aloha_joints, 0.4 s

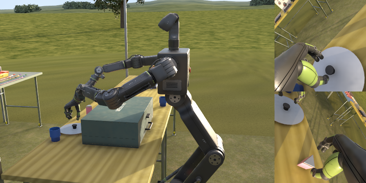R joints 81 29 -93 53 106 -45 -29, 661 -169 125, 0 1 -100, 71 71 0, 54, tips 15 12 124, 24 81 126, 6 81 125, -10 40 66, -21 40 59. L joints 60 23 -63 69 42 -59 29, 643 120 83, -1 0 -100, -97 24 0, 46, tips 15 -17 124, 24 -77 125, 7 -78 125, -10 -41 66, -21 -40 59. Torso joints 446. Base. Camera -135 1668 668, 22 -94 -24, -97 -22 -2
[1.039, 0.409, -1.096, 1.209, 0.738, -1.025, 0.512, 0.48, 0.015, -0.017, 0.124, 0.024, -0.077, 0.125, 0.007, -0.078, 0.125, -0.010, -0.041, 0.066, -0.021, -0.040, 0.059, 1.412, 0.502, -1.624, 0.920, 1.849, -0.792, -0.514, 0.56, 0.015, 0.012, 0.124, 0.024, 0.081, 0.126, 0.006, 0.081, 0.125, -0.010, 0.040, 0.066, -0.021, 0.040, 0.059, 0.446, 0.000, 0.000, 0.000]

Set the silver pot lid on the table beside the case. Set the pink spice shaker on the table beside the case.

[1.018, 0.400, -1.121, 1.171, 0.729, -0.965, 0.518, 0.47, 0.015, -0.017, 0.124, 0.024, -0.077, 0.125, 0.007, -0.078, 0.125, -0.010, -0.041, 0.065, -0.021, -0.040, 0.059, 1.366, 0.473, -1.607, 0.863, 1.859, -0.770, -0.577, 0.56, 0.015, 0.012, 0.125, 0.024, 0.081, 0.126, 0.006, 0.081, 0.125, -0.010, 0.040, 0.067, -0.021, 0.040, 0.058, 0.445, 0.000, 0.000, 0.000]
